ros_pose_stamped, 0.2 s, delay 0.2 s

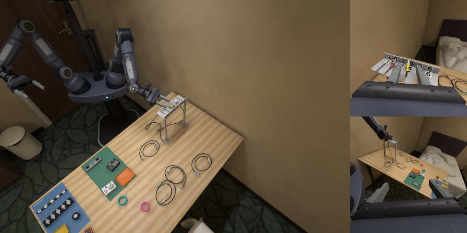R 341 -281 450, 51 74 -43, 86 -42 29, 110. L 507 493 339, 50 81 -30, 84 -54 -6, 40. Base. Camera 1300 386 1271, -58 12 -80, 21 98 -1
right_pose: {position: {x: 0.3413, y: -0.2814, z: 0.4503}, orientation: {x: -0.673, y: -0.512, z: -0.507, w: 0.167}}
right_gripper: {position: 0.1100}
left_pose: {position: {x: 0.5067, y: 0.4925, z: 0.3390}, orientation: {x: -0.716, y: -0.370, z: -0.507, w: 0.304}}
left_gripper: {position: 0.0402}
base: {forward: 0.0000, left: 0.0000, turn_left: 0.000}

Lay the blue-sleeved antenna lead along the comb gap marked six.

right_pose: {position: {x: 0.3412, y: -0.2816, z: 0.4503}, orientation: {x: -0.673, y: -0.512, z: -0.507, w: 0.168}}
left_pose: {position: {x: 0.4852, y: 0.4571, z: 0.3899}, orientation: {x: -0.717, y: -0.371, z: -0.506, w: 0.304}}
base: {forward: -0.0002, left: -0.0001, turn_left: 0.000}
